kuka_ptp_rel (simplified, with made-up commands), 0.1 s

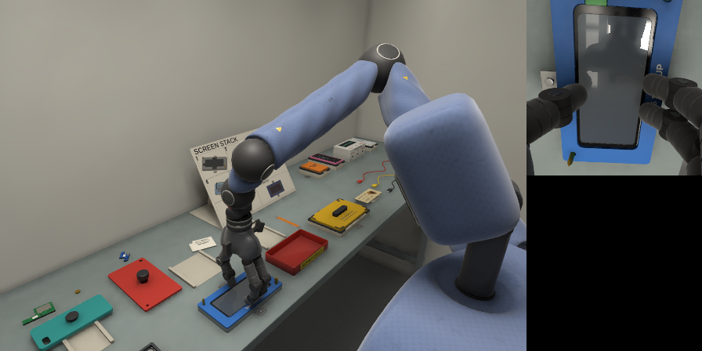R joints 129 14 -107 125 -62 28 7, 520 72 40, -1 0 -100, -96 -26 1, 50, tips 0 -37 176, 15 35 178, -15 35 178. Torso joints 460. Base. Camera -87 397 632, 78 -50 -39, -54 -84 -1

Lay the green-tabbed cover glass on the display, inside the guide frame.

PTP_REL {A1 0.16, A2 0.09, A3 0.13, A4 -0.05, A5 -0.10, A6 0.26, A7 -0.07}
GRIP(61.4)
